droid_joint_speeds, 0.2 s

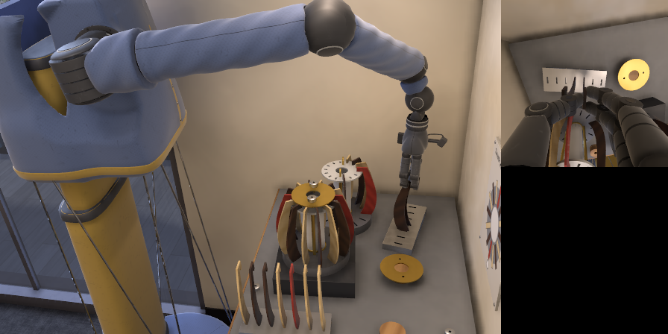R joints 100 2 -128 73 -60 20 -90, 867 54 206, -3 -5 -100, -30 -95 5, 0, tips 0 -11 176, 15 10 177, -15 10 177. Torso joints 890. Base. Camera 677 -1302 1071, -19 84 -51, 98 16 -10

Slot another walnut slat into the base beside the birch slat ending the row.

[0.08, 0.00, 0.04, 0.03, -0.05, 0.05, 0.01, 1.00, 0.000, 0.000, 0.000, 0.000, -0.005, -0.004, 0.000, 0.000, 0.000, 0.000, 0.000, 0.000, 0.00]
